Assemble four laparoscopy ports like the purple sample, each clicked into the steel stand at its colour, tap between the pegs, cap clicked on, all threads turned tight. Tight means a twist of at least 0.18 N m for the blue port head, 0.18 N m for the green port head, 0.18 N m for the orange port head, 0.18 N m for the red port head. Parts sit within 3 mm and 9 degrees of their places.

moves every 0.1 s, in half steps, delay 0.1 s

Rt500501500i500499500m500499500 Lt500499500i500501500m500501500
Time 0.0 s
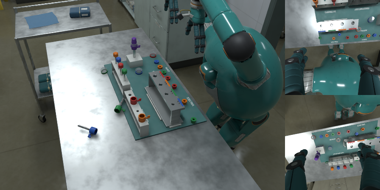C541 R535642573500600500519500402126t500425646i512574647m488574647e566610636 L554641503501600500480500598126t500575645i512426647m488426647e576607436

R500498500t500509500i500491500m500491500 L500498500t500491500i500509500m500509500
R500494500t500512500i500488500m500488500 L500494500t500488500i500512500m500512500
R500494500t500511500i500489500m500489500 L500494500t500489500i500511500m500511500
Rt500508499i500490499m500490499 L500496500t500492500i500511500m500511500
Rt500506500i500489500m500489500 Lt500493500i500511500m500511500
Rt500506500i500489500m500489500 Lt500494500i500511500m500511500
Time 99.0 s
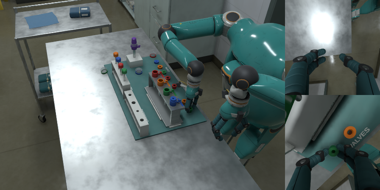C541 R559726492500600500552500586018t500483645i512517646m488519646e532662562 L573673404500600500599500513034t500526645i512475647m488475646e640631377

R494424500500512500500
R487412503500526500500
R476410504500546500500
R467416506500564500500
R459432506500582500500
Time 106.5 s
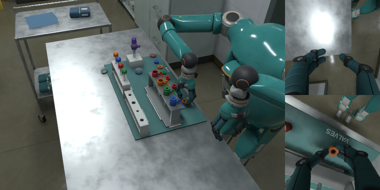C541 R554726507500600500575500434018t500483645i512516646m488519646e532659578 L573673404500600500599500513034t500526645i512475647m488475646e640631377

Ri500492497
R500496500
R498476499i500493498m500489496
R494450500
R482422504500508500500
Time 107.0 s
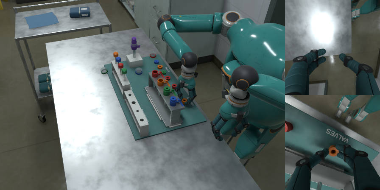C541 R554723507500600500575500434017t500483645i512516646m488518647e532656579 L573673404500600500599500513034t500526645i512475647m488475646e640631377

R471408507500516500500
R456402511500522500500
R445406512501528498500
R439414513502530499500
R439428513502530501500
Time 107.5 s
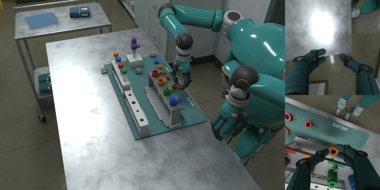C541 R543698509500600500562499421017t500483645i512516646m488518647e534642584 L573673404500600500599500513034t500526645i512475647m488475646e640631377

R452450510500524500500
R465474507500518500500
R459486508500520500500
R447492511500524500500
R449502511501524502500
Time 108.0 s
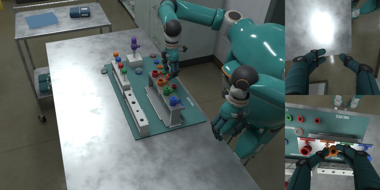C541 R530688512501600500543499410017t500483645i512515646m488518647e535638587 L573673404500600500599500513034t500526645i512475647m488475646e640631377

R463510509501520502500
R480508505
R493504502500504500500
hold
hold
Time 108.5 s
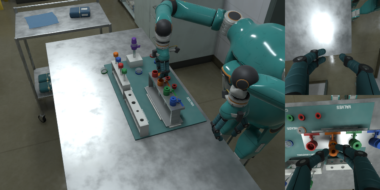C541 R523690514500600500532500405016t500483645i512514646m488518647e535639587 L573673404500600500599500513034t500526645i512475647m488475646e640631377

hold
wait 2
R500514500e501500502
R500528500498498499500t500511496i500496499m500488495
R500532500
R500528500
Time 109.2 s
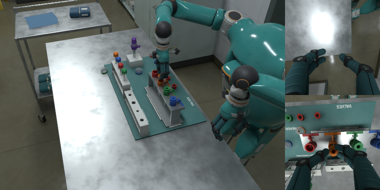C541 R523693513500600500533499406016t500483644i512514645m488518646e535641588 L573673404500600500599500513034t500526645i512475647m488475646e640631377

R500516500
hold
hold
R500500500500504500500t500505498i500498499m500494498
R500500500500506500500t500499500i500499500m500500501
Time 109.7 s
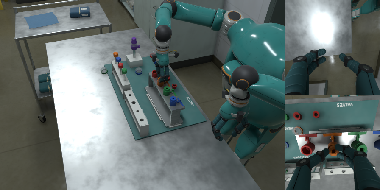C541 R523696513500600499533499406015t500483644i512514645m488518646e535642588 L573673404500600500599500513034t500526645i512475647m488475646e640631377

Rt500498500i500502500m500501500
Rt500498500i500503500m500503500
Rt500497500i500505500m500503499
Rm500503500
Rm500502500
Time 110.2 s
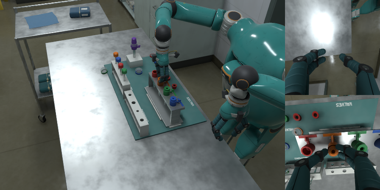C541 R523696513500600499531499405023t500479645i512517645m488521646e535642588 L573673404500600500599500513034t500526645i512475647m488475646e640631377

Rt500499500i500504500m500500501
Rt500499500i500503501m500499500
Rt500499500i500503501m500499500
R500498500t500497501i500503501m500501500
R505482505t500496500i500504500m500503500
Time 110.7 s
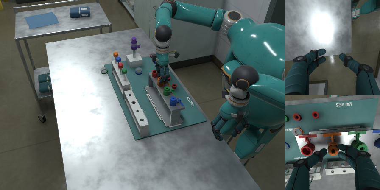C541 R523696513500600499531499405028t500477645i512522646m488522646e535642588 L573673404500600500599500513034t500526645i512475647m488475646e640631377

R512460516500498500500t500496500
R533468540500490500500
R557498567500484500500
R560526572500484500500m500501500
R545538555500488500500
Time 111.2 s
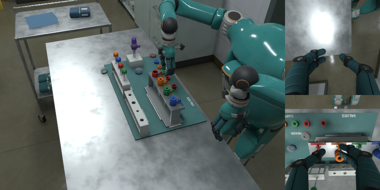C541 R533693526500600499539499408035t500473645i512525646m488525647e540639601 L573673404500600500599500513034t500526645i512475647m488475646e640631377

R530542535502492499500
R523542523502494499500
R524556527501492498500
R531578539500490500500
R530580537500492500500e516524533
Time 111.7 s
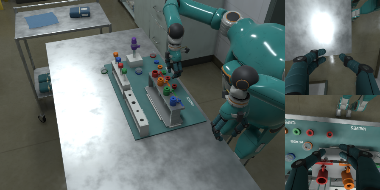C541 R541708535500600500547500411035t500473645i512525646m488525647e544645610 L573673403500600500599500513034t500526645i512475647m488475646e640631377

R522566525500494500500
R510538511
R503514503
hold
hold
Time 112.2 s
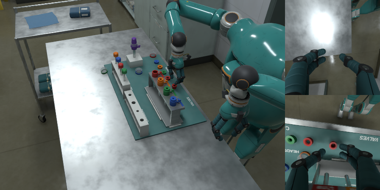C541 R544717538500600500549500413035t500473645i512525646m488525647e545648612 L573673404500600500599500513034t500526645i512475647m488475646e640631377

hold
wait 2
R500520500
R500538500
R500544500500504500500
R501536498t500503500i500497500m500496500
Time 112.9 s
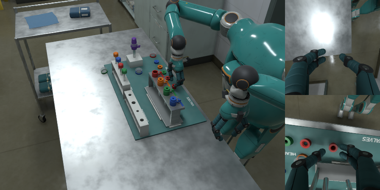C541 R544724538500600500548500412035t500473645i512525646m488525647e545651612 L573673404500600500599500513034t500526645i512475647m488475646e640631377

R501522498t500511500i500489500m500489500
R500508500500496500500m500489500
Rt500502500i500498500m500497500
Rt500506498i500496499m500495498
Rt500511495i500492497m500492496
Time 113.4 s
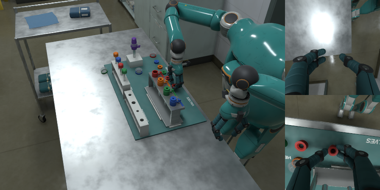C541 R544726538500600500549500413021t500480645i512518646m488518647e544653611 L573673404500600500599500513034t500526645i512475647m488475646e640631377

Rt500512496m500491497
Rt500512496i500491497m500491497
Ri500491497
Rm500490497
hold
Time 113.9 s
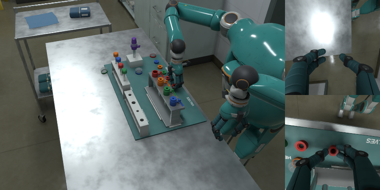C541 R544726538500600500549500413018t500482645i512517646m488517646e544653611 L573673404500600500599500513034t500526645i512475647m488475646e640631377

R500496500
R498476499
R494450498
R485424496500502500500
R475408493500506500500
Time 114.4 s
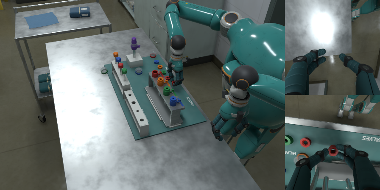C541 R543717538500600500548500412018t500482645i512517646m488517646e545648612 L573673404500600500599500513034t500526645i512475647m488475646e640631377

R469398492500508500500e503448495
R465398493500508500500e503450490
R455408490500508500500e498462485
R448428486501508498500e491476479
R454454488500508500500
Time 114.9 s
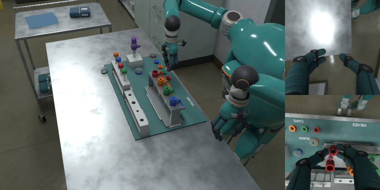C541 R532692535500600499542499409018t500482645i512517646m488517646e545637609 L573673404500600500599500513034t500526645i512475647m488475646e640631377

R463476490500508500500
R459492489500508500500
R452496487500510500500
R451504489500508500500
R459508489499508502500
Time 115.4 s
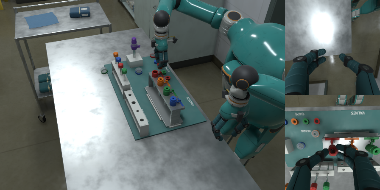C541 R520689532501600499534499406018t500482645i512517646m488517646e542638603 L573673404500600500599500513034t500526645i512475647m488475646e640631377

R479508494
hold
hold
hold
hold
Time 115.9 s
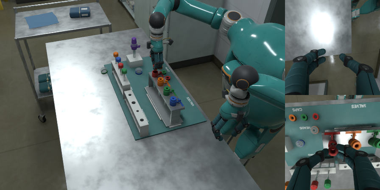C541 R517690531500600499532499405018t500482645i512517646m488517646e541638602 L573673404500600500599500513034t500526645i512475647m488475646e640631377

R498500499
hold
R500500500
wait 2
R500514500
R500528500502500499500
R502534501
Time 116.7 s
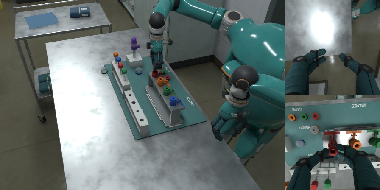C541 R517692531500600499532499405018t500482645i512517646m488517646e541640602 L573673404500600500599500513034t500526645i512475647m488475646e640631377

R500528500
R500516500
hold
hold
R499500502500502500500t500508497i500493498m500493498
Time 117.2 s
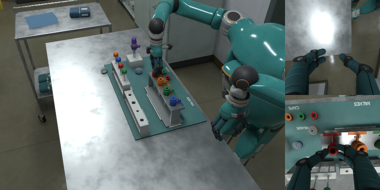C541 R517696531500600500532500405018t500482645i512517646m488517646e540641602 L573673404500600500599500513034t500526645i512475647m488475646e640631377

R499500502500504500500t500503499i500497499m500498499
R499500502500504500500t500499500i500501500m500501500
R500500500t500498500i500502500m500502500
Rt500497500i500503500m500503500
Rt500497500i500503500m500503500
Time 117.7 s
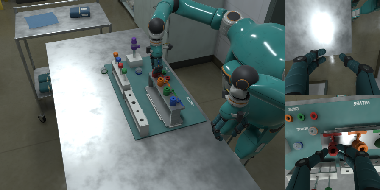C541 R517696531501600500530500405022t500480645i512519646m488519647e540641602 L573673404500600500599500513034t500526645i512475647m488475646e640631377

Rm500503500
Rt500498500i500502500
R499496502t500496500i500504500m500504500
R496476509500496500500t500489500i500510500m500510500
R491456520500490500500
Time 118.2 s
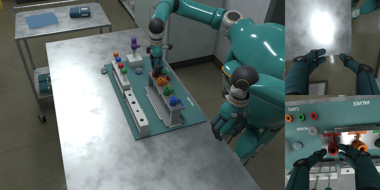C541 R517695532501600500531500405031t500476645i512524647m488524647e541640603 L573673404500600500599500513034t500526645i512475647m488475646e640631377

R478462544499480502500
R469480562500470500500
R470498558500472500500
R478510546502480501500
R474532551502476501500
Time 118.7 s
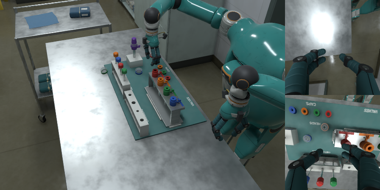C541 R511689544500600500549500413048t500467645i512532647m488532647e546639611 L573673404500600500599500513034t500526645i512475647m488475646e640631377

R467552564500466500500
R461568577500462500500
R457576584499460502500
R457578586499458502500e520516528
R460574580502460501500
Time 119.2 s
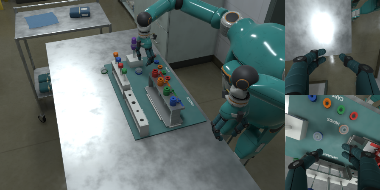C541 R501706563500600500574499433048t500467645i512532647m488532647e551644619 L573673404500600500599500513034t500526645i512475647m488475646e640631377

R472562559502470501500
R483546533499482502500
R492526514
hold
hold
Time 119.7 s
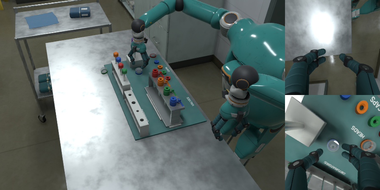C541 R496718574500600500586500449048t500467645i512532647m488532647e552647621 L573673404500600500599500513034t500526645i512475647m488475646e640631377

hold
hold
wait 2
R501520498
R501538498
R500544500500502500500
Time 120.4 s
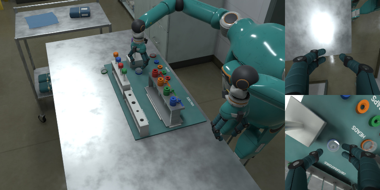C541 R496721574500600500586500449048t500467645i512532647m488532647e552649621 L573673404500600500599500513034t500526645i512475647m488475646e640631377

R500536500500504500500t500504500i500496500m500496500
R500522500500502500500t500511500i500489500m500489500
R500508500500496500500t500503500i500497500m500497500
Rt500501500i500498500m500498500
Rt500502500i500498500m500498500
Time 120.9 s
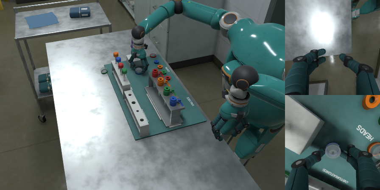C541 R496727574500600500586500449037t500472645i512526647m488526647e552651621 L573673404500600500599500513034t500526645i512475647m488475646e640631377

Rt500507499i500494499m500494499
Rt500512497i500491498m500491498
Rt500512496i500491497m500490497
Rt500512496i500490497m500490497
hold
hold
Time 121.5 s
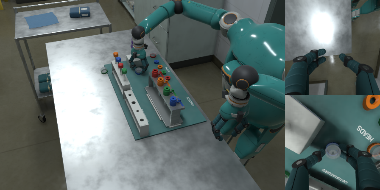C541 R496727574500600500586500449032t500475645i512524646m488524647e551651621 L573673404500600500599500513034t500526645i512475647m488475646e640631377

R502474494
R506448487500494500500
R512440472502464501500
R519448458502430501500
R523442444500408500500
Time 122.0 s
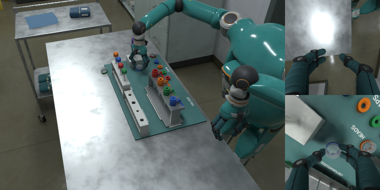C541 R498717569500600500594500465032t500475645i512524646m488524647e551647620 L573673404500600500599500513034t500526645i512475647m488475646e640631377

R526434434500398500500
R529428431500396500500e480478472
R531428432500396500500e481474470
R529430431500398500500 L500500500
R528434435500404500500
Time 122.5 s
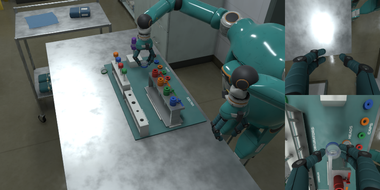C541 R505699552499600500583501555032t500475645i512524646m488524647e547642613 L573673404500600500599500513034t500526645i512475647m488475646e640631377

R523448446500420500500
R517460461500438500500
R511474474501458498500
R508480477500468500500
R512484472500460500500
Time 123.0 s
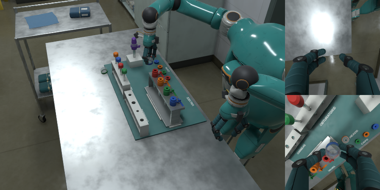C541 R510687540500600500537500593032t500475645i512524646m488524646e543640606 L573673404500600500599500513034t500526645i512475647m488475646e640631377

R517486461500444500500
R517492459500438500500
R517496461500442500500
R512500470500456500500
R511500476500466500500
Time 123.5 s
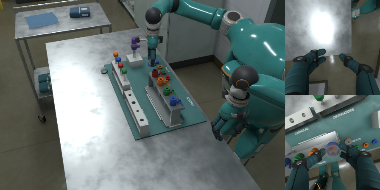C541 R514685531500600500489500599032t500475645i512524646m488524646e539641599 L573673404500600500599500513034t500526645i512475647m488475646e640631377

R512500470500458500500
R517500461500440500500
R522500448500422500500e484500459
R524500440499412502500e484500452
R523500446499420502500
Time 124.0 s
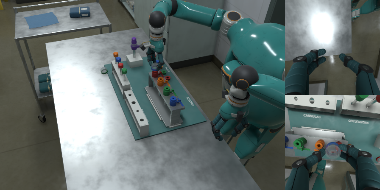C541 R518685520500600500439500579032t500475645i512524646m488524646e535641590 L573673404500600500599500513034t500526645i512475647m488475646e640631377

R518498457500434500500
R512500470500452500500
R511500476500464500500
R514500469500452500500
R518500457500434500500
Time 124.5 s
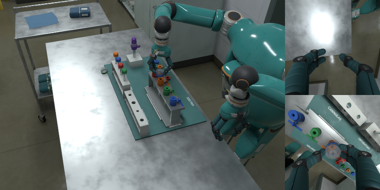C541 R522685510500600500408500538032t500475645i512524646m488524646e533643581 L573673404500600500599500513034t500526645i512475647m488475646e640631377

R520500449500426500500e495486457
R522500450500426500500e499478458
R517500459500440500500e499488465
R512500470498456499500
R512502472498458499500
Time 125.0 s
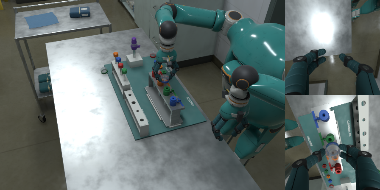C541 R527685498500600500403500478032t500475645i512524646m488524646e532640571 L573673403500600500599500513034t500526645i512475647m488475646e640631377

R515500467499450502500
R521502452499430502500
R524504440500412500500
R525508436500406500500
R524510442499412502500
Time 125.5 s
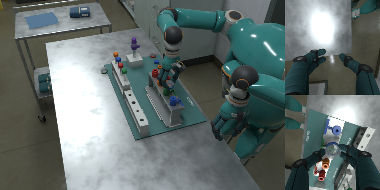C541 R533686486500600500434500425032t500475645i512524646m488524646e533642558 L573673404500600500599500513034t500526645i512475647m488475646e640631377

R519514460499436502500
R511514476500462500500
R505510489500482500500
hold
hold
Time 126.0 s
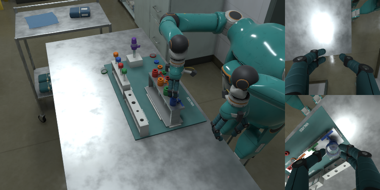C541 R536689478500600500471500404032t500475645i512524646m488524646e533644551 L573673404500600500599500513034t500526645i512475647m488475646e640631377

hold
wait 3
R500512500498502499500
R500522500496502499500
R498526501
R498522501
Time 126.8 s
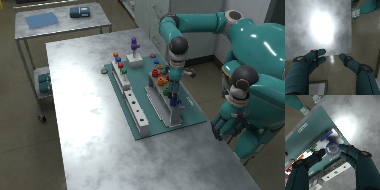C541 R536692478501600498470499405032t500475645i512524646m488524646e533646553 L573673404500600500599500513034t500526645i512475647m488475646e640631377

R500520500
R502518499
R500512500
hold
hold
